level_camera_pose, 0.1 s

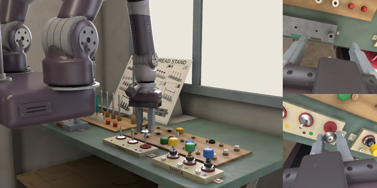R 10 306 1123, -1 100 0, 94 1 -34, 28. L -232 195 1446, 0 100 0, 64 0 -76, 94. Base. Camera 385, 0 17 99, 100 1 0
R502577531499600500594501466028 L442549611500600500564500424094 B500500500

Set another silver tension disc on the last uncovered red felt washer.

R503577531499600500594500466001 L442549611500600500565500424094
